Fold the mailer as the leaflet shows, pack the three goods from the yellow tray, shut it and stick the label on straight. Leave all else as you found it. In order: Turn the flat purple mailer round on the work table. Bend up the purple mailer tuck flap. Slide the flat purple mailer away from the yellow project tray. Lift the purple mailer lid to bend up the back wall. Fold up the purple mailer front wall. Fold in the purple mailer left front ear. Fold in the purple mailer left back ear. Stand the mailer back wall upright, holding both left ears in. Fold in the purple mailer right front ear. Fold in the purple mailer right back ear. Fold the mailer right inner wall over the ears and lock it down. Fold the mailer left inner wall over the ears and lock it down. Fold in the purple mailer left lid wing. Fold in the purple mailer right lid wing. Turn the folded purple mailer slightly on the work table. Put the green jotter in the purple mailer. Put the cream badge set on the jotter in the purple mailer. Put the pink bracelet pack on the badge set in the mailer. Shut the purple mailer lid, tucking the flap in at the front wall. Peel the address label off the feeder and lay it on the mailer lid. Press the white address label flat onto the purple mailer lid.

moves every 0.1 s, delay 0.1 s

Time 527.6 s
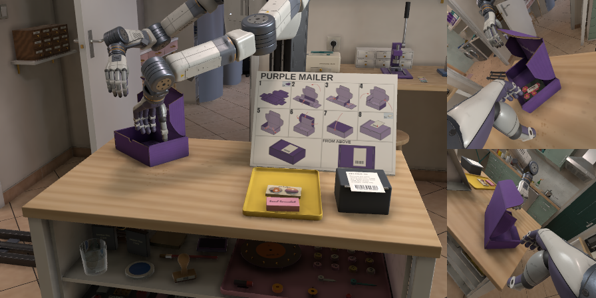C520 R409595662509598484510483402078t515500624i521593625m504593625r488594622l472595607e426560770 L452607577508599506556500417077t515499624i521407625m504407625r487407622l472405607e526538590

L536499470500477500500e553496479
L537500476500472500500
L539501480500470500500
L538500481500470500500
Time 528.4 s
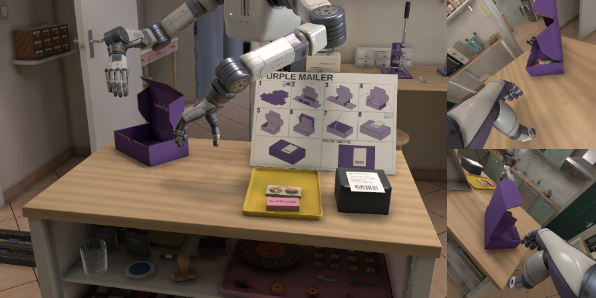C520 R409595662509598484510483402078t515500624i521593625m504593625r488594622l472595607e426560770 L482607559502599510598500481077t515499624i521407625m504407625r487407622l472405607e569533583

L538502481500469500500
L539502481500469500500
L538502481500470500500
L538503481500469500500
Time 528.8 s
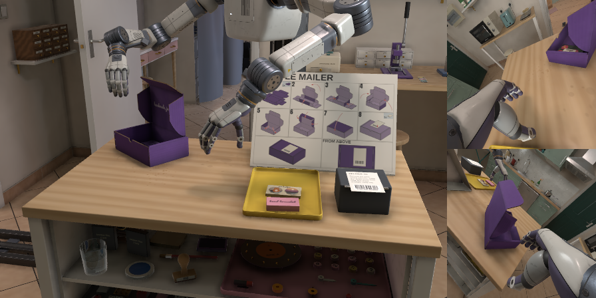C520 R409595662509598484510483402078t515500624i521593625m504593625r488594622l472595607e426560770 L499607552497599510596500526077t515499624i521407625m504407625r487407622l472405607e587525586

L536503482500470500500
L537503482501470500500
L535503483501470500500
L536503482500470500500
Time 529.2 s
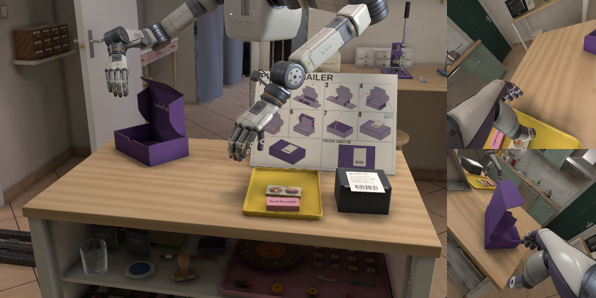C520 R409595662509598484510483402078t515500624i521593625m504593625r488594622l472595607e426560770 L516609544493599508573500569077t515499624i521407625m504407625r487407622l472405607e598517590

L536504482500470500500
L535506482500471500500
L532511483500473500500
L527518485499476500500
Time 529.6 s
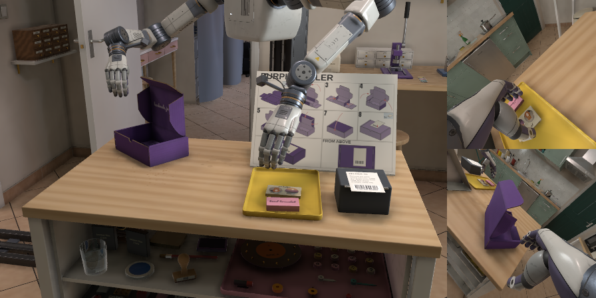C520 R409595662509598484510483402078t515500624i521593625m504593625r488594622l472595607e426560770 L531611536490599504539500592077t515499624i521407625m504407625r487407622l472405607e602514592

L520520489500482500500
L509511495
L503503498
hold
